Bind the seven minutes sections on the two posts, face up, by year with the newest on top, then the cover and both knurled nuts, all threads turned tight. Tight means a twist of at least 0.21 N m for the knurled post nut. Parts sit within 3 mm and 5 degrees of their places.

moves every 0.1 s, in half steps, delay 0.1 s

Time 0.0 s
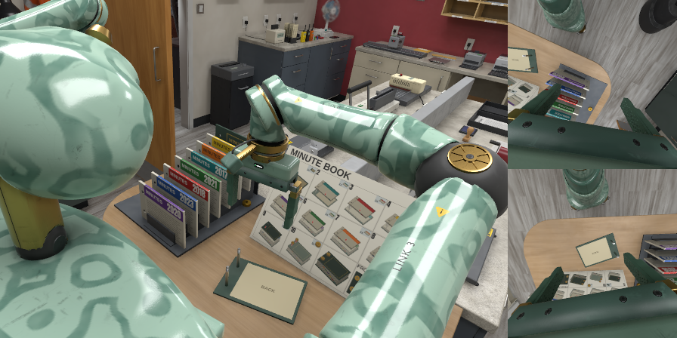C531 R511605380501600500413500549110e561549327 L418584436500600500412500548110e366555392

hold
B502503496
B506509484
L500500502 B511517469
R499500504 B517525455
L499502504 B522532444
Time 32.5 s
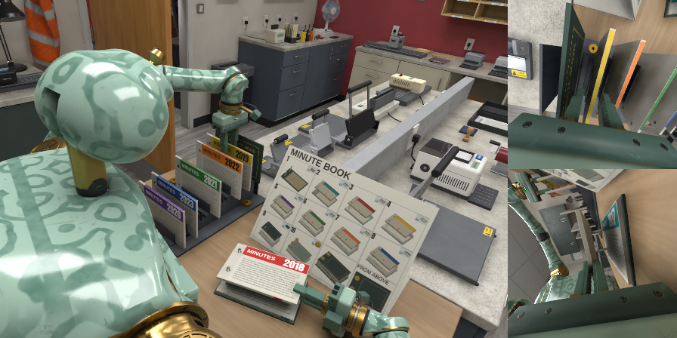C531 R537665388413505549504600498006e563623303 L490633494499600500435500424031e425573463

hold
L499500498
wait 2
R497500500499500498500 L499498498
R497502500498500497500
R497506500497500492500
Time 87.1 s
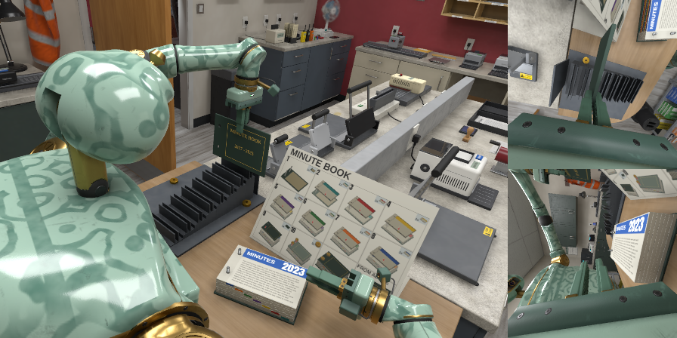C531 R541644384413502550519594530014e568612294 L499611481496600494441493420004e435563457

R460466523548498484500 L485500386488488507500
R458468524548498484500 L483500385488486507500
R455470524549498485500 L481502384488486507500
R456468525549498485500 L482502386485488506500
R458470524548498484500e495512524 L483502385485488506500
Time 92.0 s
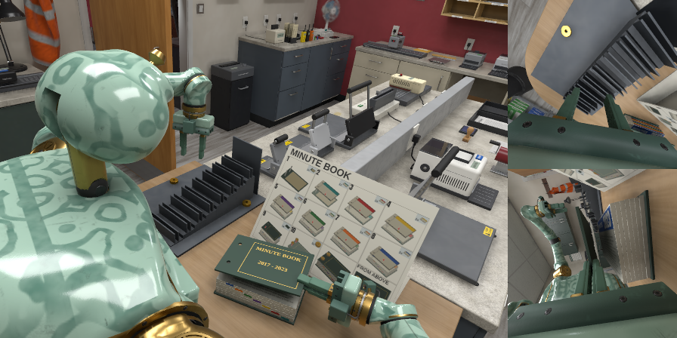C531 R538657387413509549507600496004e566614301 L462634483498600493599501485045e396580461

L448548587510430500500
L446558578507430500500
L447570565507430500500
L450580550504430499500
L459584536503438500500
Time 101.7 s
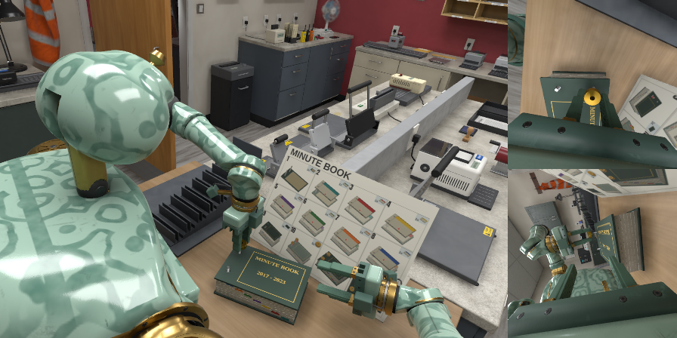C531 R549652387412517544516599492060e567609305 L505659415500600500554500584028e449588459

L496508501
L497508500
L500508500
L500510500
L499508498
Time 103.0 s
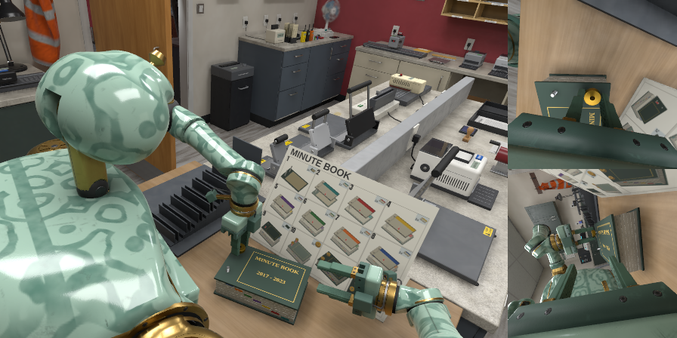C531 R549652387412517544515599492060e567609305 L504663415500600500554500584028e449591459

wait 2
L499500498500550500507
L499500498500598500500
L499500498500620500500
L499500498500622500500
L500500500500622500500
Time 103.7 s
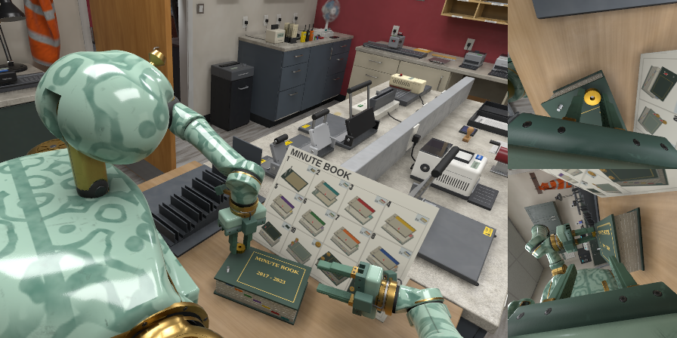C531 R549652387412517544516599493060e567609305 L504663415500600500591500542028e449588459

L500500500500622500500e507470492
L500500500500622500500
L500500500500622500500
L500500500500622500500
L500498500500622500500
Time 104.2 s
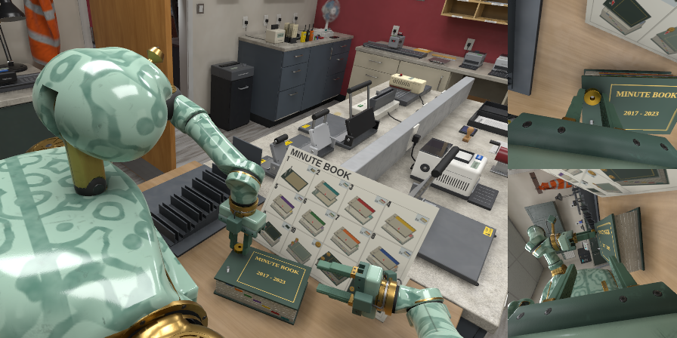C531 R549652387412517544515599493060e567608306 L504663415500600499578500437028e451581457

L500498500502620499500
L500498500502622499500
L502498499500624500500
L502498499500624500500
L502498499500622500500
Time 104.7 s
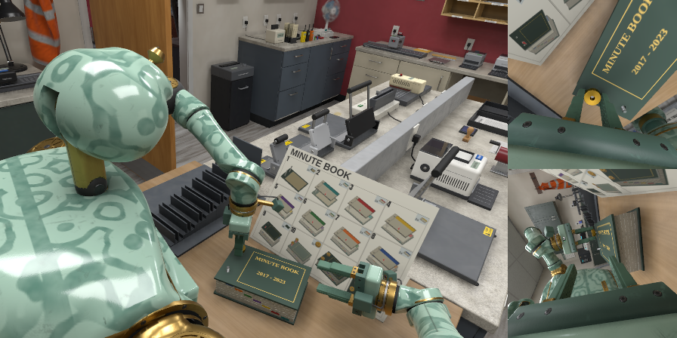C531 R549652387412517544516599492060e567608306 L504663415500600500478500402028e452576455

L502498499500622500500
L500498497500622500500
L500498497500622500500e506480491
L500498497500620500500
L499498498500620500500
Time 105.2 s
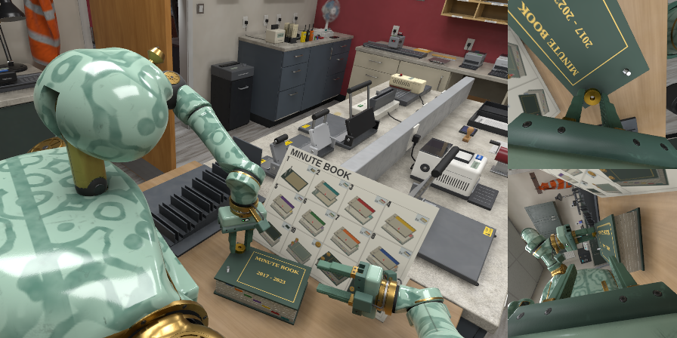C531 R549652387412517544516598492060e567608305 L504663416500600500403500477028e454572453

L499498498500622500500
L499498498500624500500
L499498498500622500500
L499498498500622500500
L499498498500620500500
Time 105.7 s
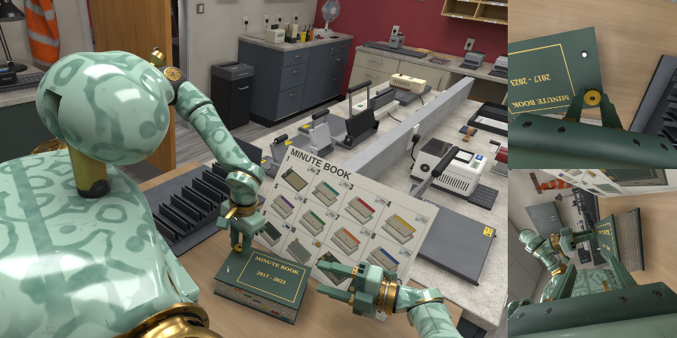C531 R549652387412517544516599492060e567609305 L504663415500600500436500577028e455569452

L499498498500612500500
L499498498500574500500
L499498498500520500510
L499498498500456500508e502500499
L499498498500406500500
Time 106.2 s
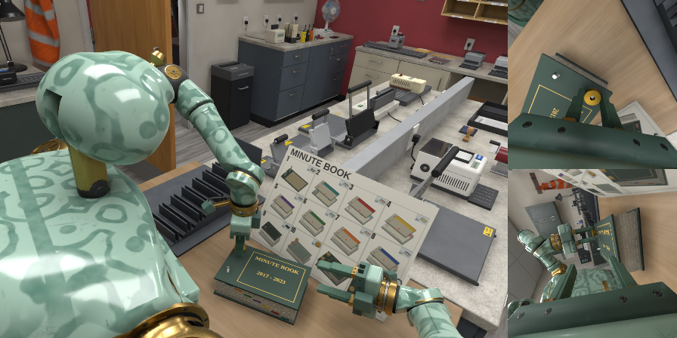C531 R549652387412517544515599492060e567609305 L504663415500600500505500600030e455568451

L500500500500382500500
L498500501500376500500
L500500500500376500500e496506505
L499498498500378500500
L499498498500378500500
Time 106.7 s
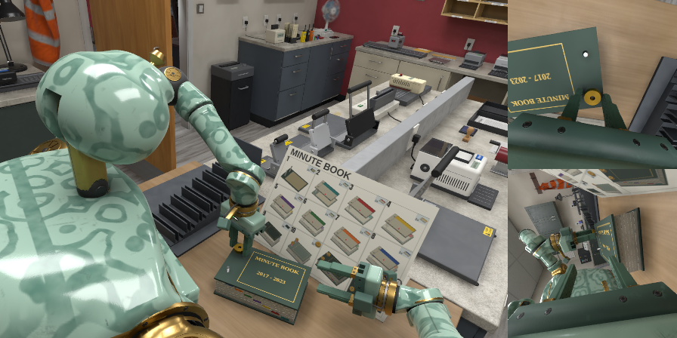C531 R549652387412517544515599492060e567609305 L504663415500600500419500559036e455569452

L500500500500378500500
L498500501499378498500
L500500500499380498500
L499500498500380500500
L499500498500378500500e498512504
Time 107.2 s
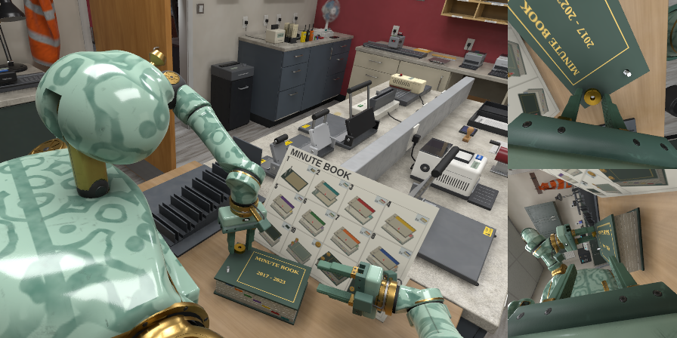C531 R549652387412517544516599492060e567609305 L504663415500600499411500454036e453573454

L499498498502378499500
L500498500502378499500
L498500501500378500500
L500500500500378500500
L499500498500378500500
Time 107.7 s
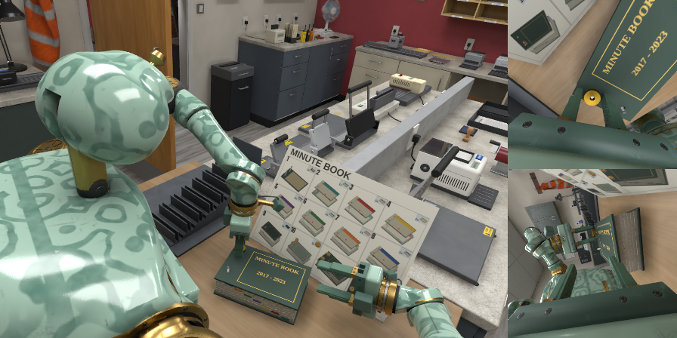C531 R549652387412517544516599493060e567609305 L504663415500600500502500400036e452577456

L499498498500378500500e496516505
L499500498500378500500
L500500500500378500500
L500498500500380500500
L497500500500378500500
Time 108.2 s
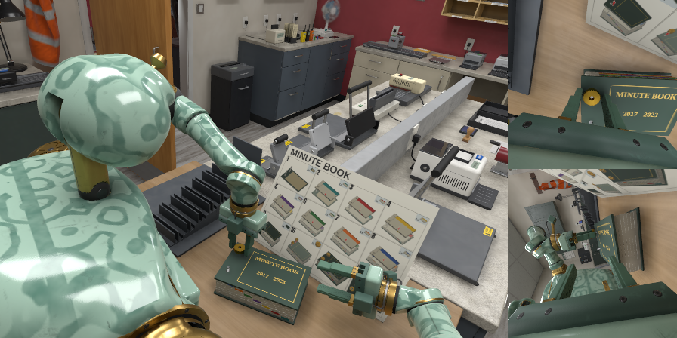C531 R549652387412517544515599492060e568609305 L505663415500600500590500457036e451582457

L497500500500378500500e495520504
L499500498500378500500
L500498500500380500500
L499500498500388500500
L500500500500428500500
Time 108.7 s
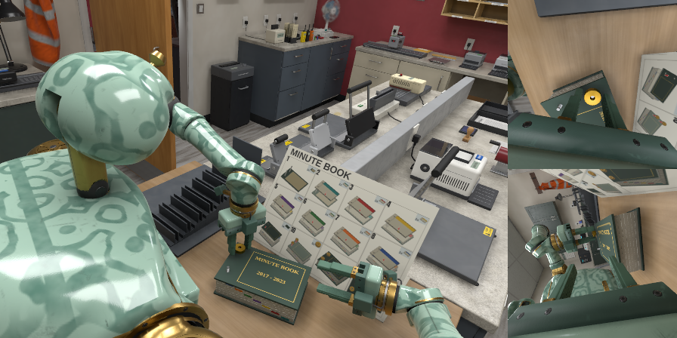C531 R549652387412517544516599493060e567609305 L504663415500600499578500562036e449589459

L499500498500472500500
hold
hold
L500500500500550500489
L500500500500600500500e506472495
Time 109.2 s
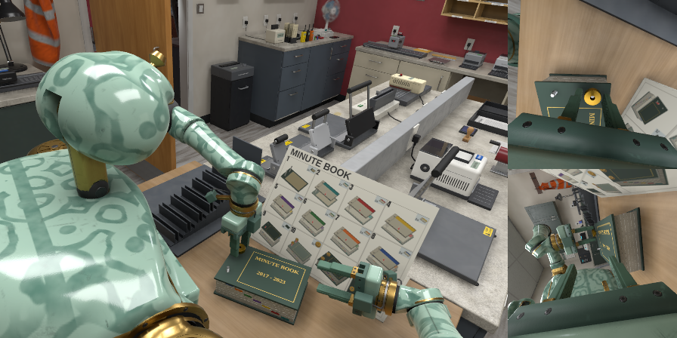C531 R549652387412517544516599493060e567609305 L504663415500600499554500584036e448591459

L500498500500622500500
L500498500500622500500
L500498500502620499500
L500498500502622499500
L500498500500624500500
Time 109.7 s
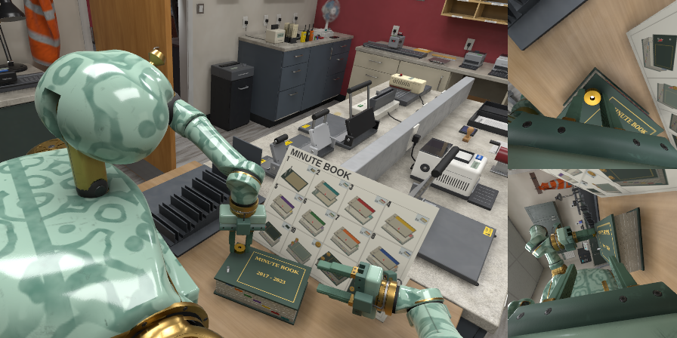C531 R549652387412517544515599492060e567609305 L504663415500600499600500499029e450585458

L500498500500622500500
L500498500500622500500e507474492
L500498500502622499500
L500498500502622499500
L500498500500622500500
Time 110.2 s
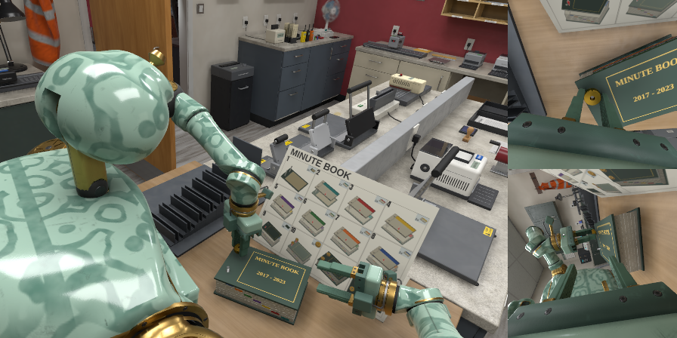C531 R549652387412517544516599493060e567609305 L504663415499600500543500410029e452579456

L502498499500622500500
L502498499500622500500
L502498499500622500500
L502498499500622500500e507478490
L502498499500624500500
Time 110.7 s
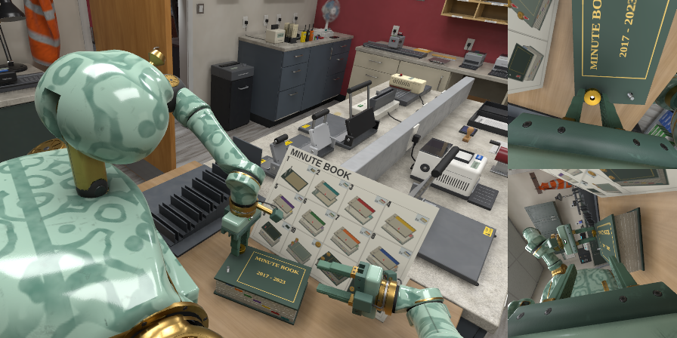C531 R549652387412517544516598492060e567609305 L504663415500600500439500421029e453575454

L502498499500622500500
L500498497500622500500
L499498498500622500500
L499498498498622501500
L499498498498624501500
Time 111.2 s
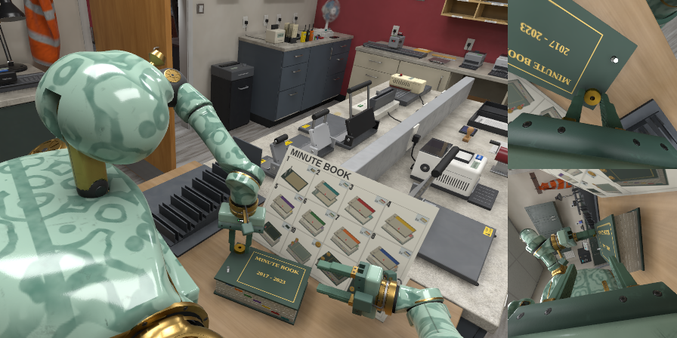C531 R549652387412517544516599492060e567609305 L504663415500600500402500520029e454570452

L499498498500620500500
L499498498500622500500
L499498498500624500500
L499498498500616500500
L499498498500572500500
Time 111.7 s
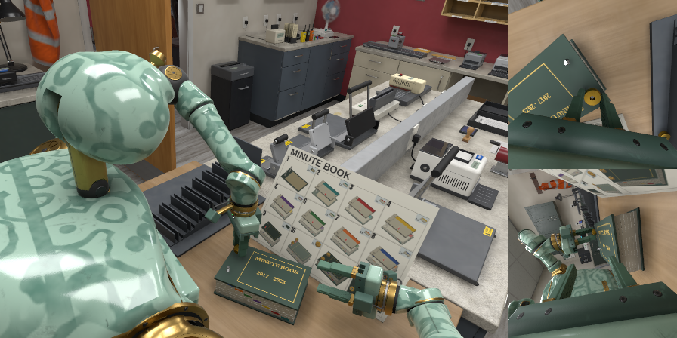C531 R549652387412517544515599492060e567609305 L504663415500600500475500597029e455568451

L500498500500518500510e505494494
L500498500500456500508
L500498500500406500500
L499500498500382500500
L499500498500378500500
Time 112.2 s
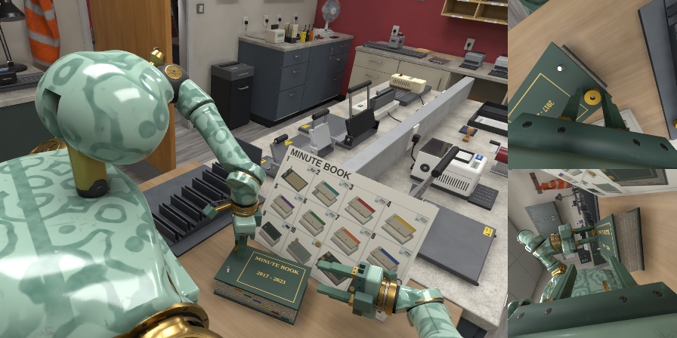C531 R549652387412517544515599493060e567609305 L504663415500600500473500596037e455568451

L497500500500378500500
L500498500500378500500
L500500500500378500500
L499500498500378500500e496508505
L497498500502378499500
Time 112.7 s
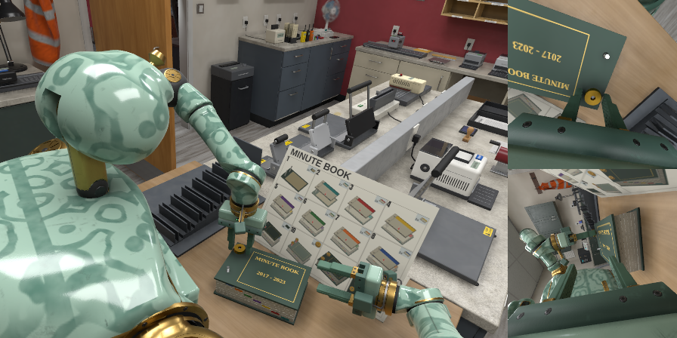C531 R549652387412517544516599493060e567609305 L504663415499600499402500519037e454571453

L497498500502378499500
L499500498500376500500
L500500500500380500500
L500500500500378500500
L500500500500378500500
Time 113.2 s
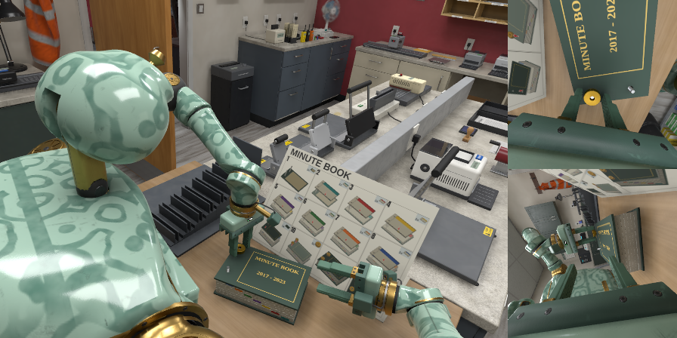C531 R549652387412517544516599492060e567609305 L504663415499600500440499420037e453574454

L499500498500380500500e496512505
L499500498502378499500
L500498500502378499500
L500498500500378500500
L497500500500378500500
